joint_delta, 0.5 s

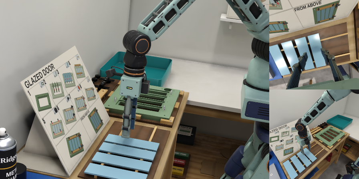R joints -36 41 4 93 -4 46 41, 450 335 918, 0 0 -100, 1 -100 0, 59. Torso joints 393. Base. Camera 198 1592 1534, 18 -92 -35, -97 -22 9

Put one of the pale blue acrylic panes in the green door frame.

R401608502288501601585500
